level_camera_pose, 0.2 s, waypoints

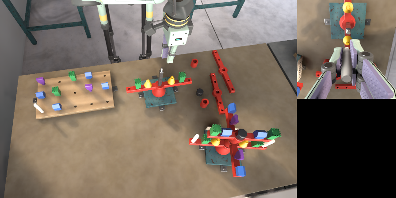R 82 527 429, 0 100 0, -18 0 98, 11. Camera 776, 2 89 46, 100 -2 0
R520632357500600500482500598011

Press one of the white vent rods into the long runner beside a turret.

R535630361500600500482500598000
